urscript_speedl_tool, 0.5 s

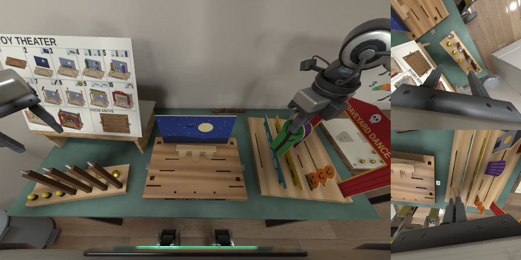R 275 307 248, -1 100 0, 95 1 33, 3. L -330 246 175, 0 100 0, -71 0 -71, 60. Base. Head 0 52. Camera 531, 0 79 61, 100 0 0

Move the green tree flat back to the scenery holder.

speedl(in_tool([-0.063, 0.197, 0.074, 0.00, 0.00, 0.68]), a=5) # right
rq_move(255) # right
speedl(in_tool([0.000, 0.000, 0.000, 0.00, 0.00, 0.00]), a=5) # left
rq_move(117) # left
set_base([0.000, 0.000, 0.000])
set_head([0.00, 0.00])
